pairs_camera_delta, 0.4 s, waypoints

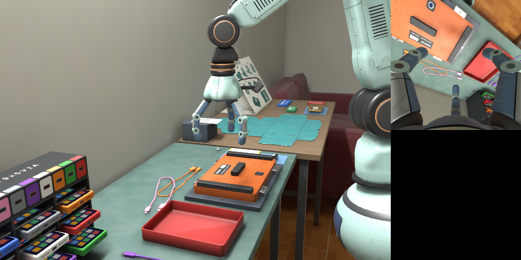R 71 10 949, 3 96 26, -37 26 -89, 113, tips 0 -66 147, 55 32 147, -55 32 147. Base. Camera 445, -3 -96 -26

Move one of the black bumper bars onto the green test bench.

position x=+0 y=+10 z=+1 rotation rx=+0.0 ry=+0.0 rz=+0.1 grip=-31 thumb thumb_x=+0 thumb_y=+12 thumb_z=+0 index index_x=-16 index_y=-10 index_z=+0 middle middle_x=+16 middle_y=-10 middle_z=+0 | base forward=+0 left=+0 turn_left=+0.0
